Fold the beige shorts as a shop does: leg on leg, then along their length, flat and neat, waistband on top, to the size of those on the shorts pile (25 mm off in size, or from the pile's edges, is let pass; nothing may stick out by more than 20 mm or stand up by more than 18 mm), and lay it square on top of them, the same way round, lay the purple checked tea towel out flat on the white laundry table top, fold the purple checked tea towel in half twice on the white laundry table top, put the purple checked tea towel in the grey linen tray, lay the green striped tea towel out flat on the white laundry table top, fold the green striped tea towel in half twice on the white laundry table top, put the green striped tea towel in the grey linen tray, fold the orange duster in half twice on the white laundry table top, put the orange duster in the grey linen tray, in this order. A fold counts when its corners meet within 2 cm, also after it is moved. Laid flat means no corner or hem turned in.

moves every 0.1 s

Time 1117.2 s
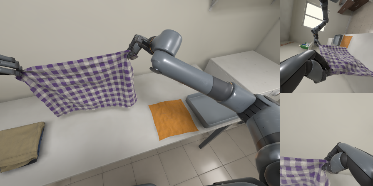C549 R488577378439577517492472596000t515540624i524549624m506548624r487548621e592580301 L379577345514579559402521495000t517455621i524443624m506443624r487447621e374530236 E493549

hold
hold
hold
hold
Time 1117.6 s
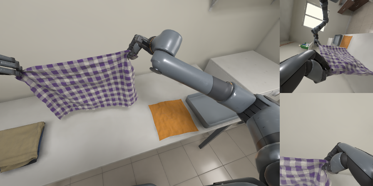C549 R488577378439577517492472596000t515540624i524549624m506548624r487548621e592580301 L379577345514579559402521495000t517455621i524443624m506443624r487447621e374530236 E493549

hold
hold
hold
R500500500
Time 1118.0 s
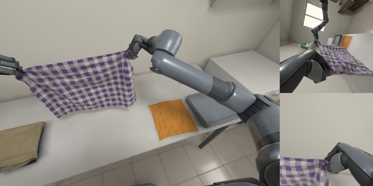C549 R488577378439577517492472596000t515540624i524549624m506548624r487548621e592580301 L379577345514579559402521495000t517455621i524443624m506443624r487447621e374530236 E493549

hold
hold
hold
hold
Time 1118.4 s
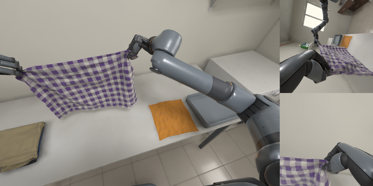C549 R488577378439577517492472596000t515540624i524549624m506548624r487548621e592580301 L379577345514579559402521495000t517455621i524443624m506443624r487447621e374530236 E493549

hold
hold
hold
hold
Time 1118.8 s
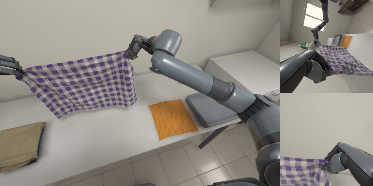C549 R488577378439577517492472596000t515540624i524549624m506548624r487548621e592580301 L379577345514579559402521495000t517455621i524443624m506443624r487447621e374530236 E493549

hold
hold
hold
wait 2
R499500505503499500500 L498501506501500501500
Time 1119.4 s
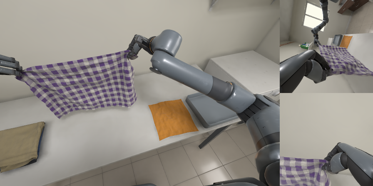C549 R488577378439577517492472596000t515540624i524549624m506548624r487548621e592580301 L379577345514579559402521495000t517455621i524443624m506443624r487447621e374530236 E493549

R497502512505499499500 L496502512502500502500
R494504519507498498500 L495503519504499503500
R493505523510497498500 L493505524505498503500e501502516
R493507524511497499500 L492508525506499504500e501504519
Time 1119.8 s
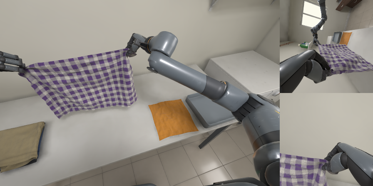C549 R486578386440576524488462592000t515540624i524549624m506548624r487548621e588581303 L377578353511577563402518495000t517455621i524443624m506443624r487447621e374531242 E493549

R493508524511498499500 L493507525506499504500
R493508524511498498500 L493509523506498504500
R494508523511497498500 L493509522506498504500
R494510522511497498500 L493510521506498504500
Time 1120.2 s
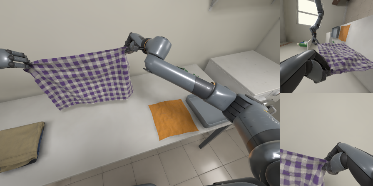C549 R482581397441573533483448584000t515540624i524549624m506548624r487548621e582584305 L374581364505571570401513494000t517455621i524443624m506443624r487447621e375535250 E493549

R494511521510498499500 L493510522506498504500e500515514
R494511521510498499500 L494511521506499504500e500517515
R494512521510498499500i499483492 L493513521505499504500e502517516
R494513521508499500500 L493512522505499503500e503521518
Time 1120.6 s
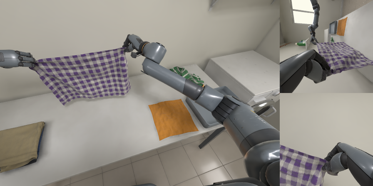C549 R479586406441569542479437574000t515540624i524548624m506549624r487548621e575588306 L371586374500565576400507494000t517455621i524443624m506443624r487447621e376542257 E493549

R494514523506500501500 L493514522505499502500e505523518
R493515524505500501500 L493516523505499502500e507524521
R493516524505500501500 L492516524505500502500e511524524
R495517522505500502500 L493518521505500502500e513522526
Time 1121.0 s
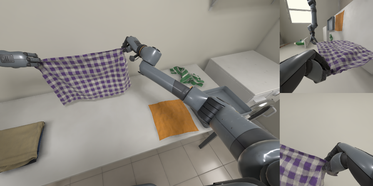C549 R476593417440565547479431569000t515540624i524548624m506548624r487548621e563590307 L368592385498559580400505494000t517455620i524443624m506443624r487447621e379552267 E493549

R496519518505500502500 L495520517505500501500e514518521
R498522511504501501500 L497522510504499501500
R499523505503501501500 L498522505503499501500
R500524500502500501500 L499523501502500501500
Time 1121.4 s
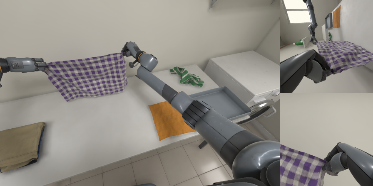C549 R475603423439561551480426565000t515540624i524548624m506548624r487548621e551594305 L366603390497554584400504494000t517455620i524443624m506443624r487447621e384560275 E493549

R501526497 L501526497
R502525496 L502525495
R503522493 L502521493499500500500
R504516487498500499500 L503516488496500499500
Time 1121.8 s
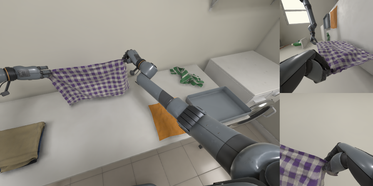C549 R475613421439560551481426564000t515540624i524548624m506548624r487548621e547597302 L366613389497554584400504494000t517455620i524443624m506443624r487447621e385565275 E493549

R506513481497500499500 L505512482495500498500
R508510476497500499500 L507509476494499498500
R509509473497500499500 L509508473494500499500e484502469
R509509473498500499500 L508508473495500499500e486503472
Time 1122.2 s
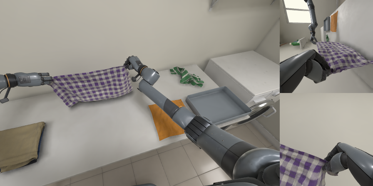C549 R478619411440564549480429568000t515540624i524548624m506548624r487548621e556605295 L369619379498562579400506493000t517455620i524443624m506443624r487447621e379566264 E493549

R508510474497500500500 L507508475495500498500
R507510476497500499500 L507509476496500498500
R507509477497499499500 L508509477497500499500
R507509477497499499500 L508509476497501499500
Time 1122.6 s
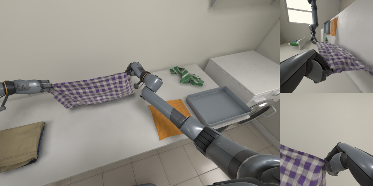C549 R481623400441566546479432571000t515540624i524548624m506548624r487548621e564611287 L373623368499566575401507492000t517455620i524443624m506443624r487447621e375564253 E493549

R508509476497500499500 L508508476497501499500e495499479
R507508476497500499500 L507508476497500499500e496500478
R507508476497499500500 L507508476497500499500e496498480
R506507479498499500500 L507507479497500499500e497498482
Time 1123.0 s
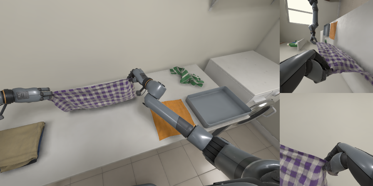C549 R485627390441569543478436573000t515540624i524548624m506548624r487548621e570614280 L376627357500570572401508492000t517455621i524443624m506443624r487447621e373563244 E493549

R506506482498500499500 L505505482
R505504487498500499500 L504504487499500499500
R503503490 L503503491
R501502495499500500500 L502501495499500500500
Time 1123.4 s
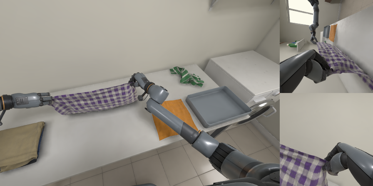C549 R486629384442570541477438575000t515540624i524548624m506549624r487548621e574616275 L378628351501571570401509492000t517455621i524443624m506443624r487447621e372562239 E493549

hold
hold
hold
L500500500
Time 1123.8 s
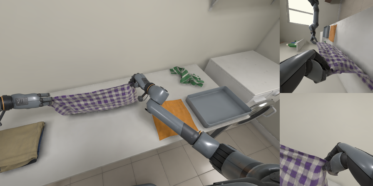C549 R487629383442571541477438575000t515540624i524548624m506549624r487548621e574616275 L378629350501572570401509492000t517455621i524443624m506443624r487447621e372561238 E493549

hold
hold
hold
hold
hold
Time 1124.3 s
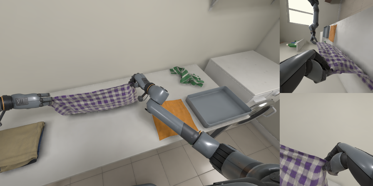C549 R487629383442571541477438575000t515540624i524548624m506549624r487548621e574616275 L378629350501572570401509492000t517455621i524443624m506443624r487447621e372561238 E493549

R502502495 L501502495e500505495
R504505489499500499500 L503506489499500500500e500505491
R506508483e509502488 L505509483e500503487
R507510479499500499500 L506511479499500499500e500503484
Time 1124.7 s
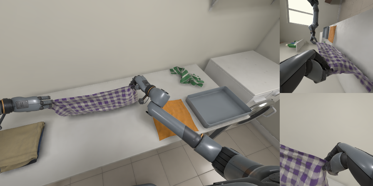C549 R488631378443572540477439576000t515540624i524548624m506549624r487548621e577616271 L379631346501572569401509492000t517455621i524443624m506443624r487447621e372563234 E493549

R508513478498501499500 L507513477498500499500e501506482
R507513478498501499500 L507514478e501506483
R506515479 L506515478498501499500e501505485
R506515480499500499500 L505514479e501503487
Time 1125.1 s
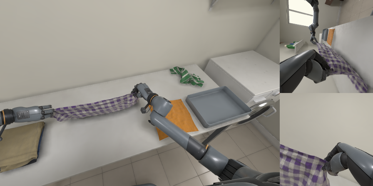C549 R491637369444573539477441578000t515540624i524548624m506549624r487548621e579619262 L382637336502574567401510492000t516455621i524443624m506443624r487447621e372565227 E493549

R506515480498500499500 L506515480498500500500e501500488
R507515479498500499500 L507516480498500500500e502504487
R507515480498500499500 L506515480e503508486
R506516480 L506516480499500499500e503507487
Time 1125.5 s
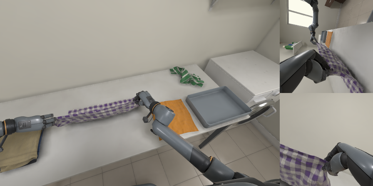C549 R494643361446575538476443579000t515540624i524549624m506549624r487548621e580620253 L384643328502576565401510492000t516455621i524443624m506443624r487447621e373566221 E493549

R506517481499500499500 L505517480e503505488
R506518481 L505518481499500500500
R506518481499500500500 L506518481498500500500
R506519481 L506518481
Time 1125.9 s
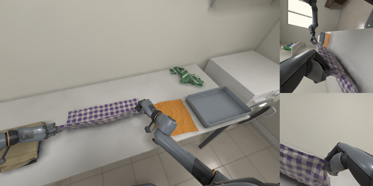C549 R497652351447576536476445580000t515540624i524549624m506549624r487548621e579621243 L387653319503577564401511492000t516455621i524443624m506443624r487447621e374569216 E493549

R506519482499500500500 L506518482
R506519483 L506519482499500500500
R505520483499500499500 L505520482e507514487
R505521483498500499500 L504520483499500499500
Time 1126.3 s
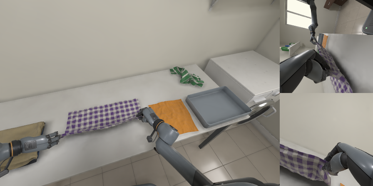C549 R499661343447577536476446581000t515540624i524549624m506549625r487548621e577622234 L389661311503578563401511491000t516455621i524443624m506443624r487447621e376573211 E493549

R505521483 L505521483
R505520484t506532485 L505520484499500500500
R505521485 L504521485498500500500
R505521486 L504521486
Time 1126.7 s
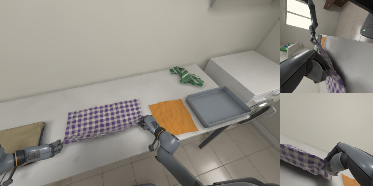C549 R501670336447577535476447581000t515540624i524549624m506549625r487548621e573622227 L392670304504579562401512491000t516455621i524443624m506443624r487447621e379578208 E493549

R505522486 L504521486499500500500
R505522486 L505522485498500500500e504509499
R505522486 L504522486498500499500e504508500
R504522487 L503522487498500499500
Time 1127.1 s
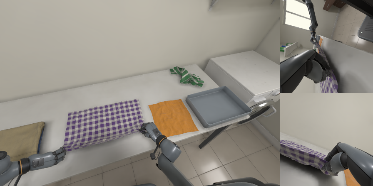C549 R503680330447577535476447581000t515541624i524549624m506549625r487548621e569621222 L393680297504580560401512491000t516455621i524443624m506443624r487447621e381583207 E493549

R504521488 L503520488498500500500
R504518490 L503517490498500500500
R503514493 L502513493498500500500
R502509496 L501509495498500500500
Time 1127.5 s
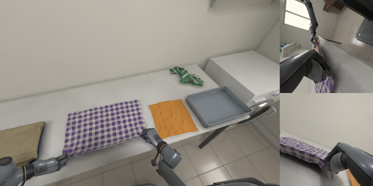C549 R504688326447577535476447581000t515541624i524549624m506549625r487548621e566621220 L395688293505582558401512491000t516455621i524443624m506443624r487447621e384587206 E493549

R501504498 L501504498
hold
L500500500
hold
R501501500
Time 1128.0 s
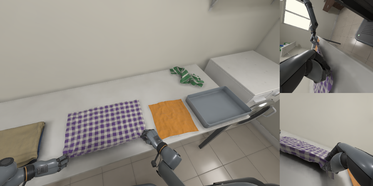C549 R504689325447578535476447581000t515541624i524549624m506549625r487548621e565621220 L395689292505582557401512491000t516455621i524443624m506443624r487447621e384587207 E493549

R502502499 L500504498
R502503498 L500507496i499515494
R503503497t504524490i499489495m500496497r500503500 L499507495t503488495i499511496m500505498r500499500
R503502497t503512496i500498499m500499499 L498504496t501502500i500503499m500500499r500495500
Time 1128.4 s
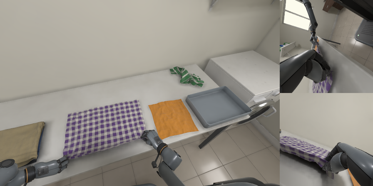C549 R505690324447578535476447581000t515541624i524549624m506549624r487548621e565621219 L395691291505582557401512491000t516455621i524443624m506443624r487447621e385589206 E493549

Rt502497499i501507500m500508500r499506499 L499501497t500512503i500496501m500496501r499493499
R502499499t502500499i500503500m500503500r500503500 L499500498t501512503m500497501r499494500
Rt502495499i501510500m500508500r499507500 L499500499t501517503i501491501m500492501r499492500
R501498499t501497499i500504499m500503500r500504500 L499499498t500506501i500497500m500498500r500497500
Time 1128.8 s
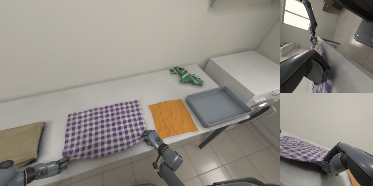C549 R506690323447578535476447581000t517539623i524555625m506554624r487553621e566621219 L394692290505582557401512491012t517467623i525439625m506439625r486439621e385589206 E493549

R503498498t501492500i501509499m500507500r499508500 L499498497t500507500i501494500m500494500r499493500
R506498496t500496500i500502500m500503500r500504500 L499498495t500501500i500499500m500499500r500498500
R510497493t500492500i501506500m500507500r499508500 L499497490t500506500i501494500m500494500r499493500
R514496491t499496500i500502500m500504500r500504500 L498495487t500501500i500499500m500499500r500498500e498491492
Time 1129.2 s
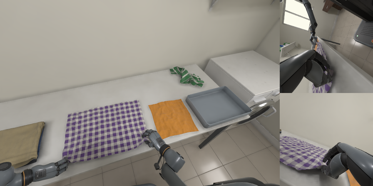C549 R508689322447578535476447581012t517533623i525562624m506561624r486561621e568620217 L394691287505582557401512491022t517473624i525434625m506434625r486434621e385588204 E493549

R515496491t499492500i501507500m500508500r499509500 L497493487t500506500i501494500m500494500r499494500e497490493
R514495492t500497500i500503500m500503500r500503500 L496492487t500501500i500499500m500499500r500499500
R512494494t500493500i501507500m500507500r499507500 L497491489t500505500i500496500m500495500r500496500
R510491496t500497500i500503500m500503500r500502500 L496490492t500501500i500499500m500499500r500499500
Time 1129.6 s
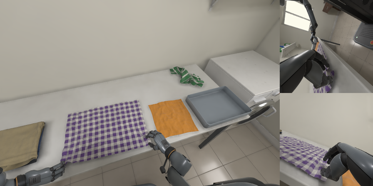C549 R514687318447577535476447581024t517526623i525567624m506567624r486567621e573618213 L392687282505582557401512491030t517476624i526430625m506430625r485430621e384583200 E493549

R509489496t500494500i501506500m500506500r499506500 L496489492t500503500i500497500m500497500r500497500e502494490
R508487497t500497500i500502500m500502500r500502500 L496487493m500499500e504496488
R507486498t500496500i500504500m500504500r500504500 L496487494t500503500i500497500m500498500r500497500e502494490
R505487498 L496488496t500502500i500499500r500499500e499491494
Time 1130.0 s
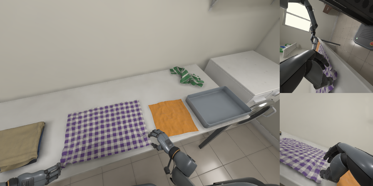C549 R518681317447578535476447581034t517521623i526572624m506572624r485572621e577615211 L390682279505582557401512491035t517479624i526427625m506427625r485427621e385580196 E493549

R503490500 L497491497i500499500m500498500r500499500e498492497
R502493501r500501500 L498494498m500499500
R501496500 L499496500
hold
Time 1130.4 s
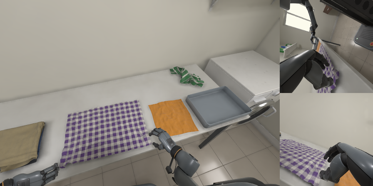C549 R519678317447578535476447581037t517520623i526574624m506574624r485574621e580613210 L389679278505582557401512491038t517480624i526426625m506426625r485426621e384577195 E493549

hold
hold
R502496503499500498500 L497497502499497499500
R503491507498501496500 L495492504498494497500e502499496
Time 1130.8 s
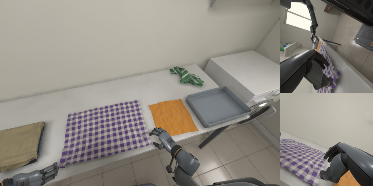C549 R520677317448578534475448582037t517520623i526574624m506574624r485574621e580613210 L389678278504583556401513489038t517480624i526426625m506426625r485426621e384577195 E493549

R504486510498501494500 L492487506496490496500e503497493
R506484512497501493500 L490483507495487496500e500491494
R507482514496501492500 L488482508494487496500
R506482514496501492500 L488482509494487496500
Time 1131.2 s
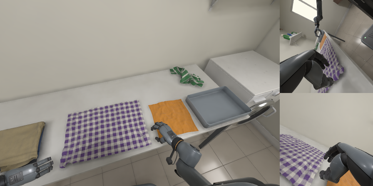C549 R523670323459586531471456585038t517520623i526574624m506574624r485574621e589611215 L384671281500587549407518468038t517480624i526426625m506426625r485426621e384573193 E493549

R506482514496501491500 L488482508494487496500
R506482514496501491500e531489530 L489481508495486496500
R506482514496501492500e529487532 L489482508495486496500e497486499
R507482514497501492500e525486532 L488482508494487496500e498489498
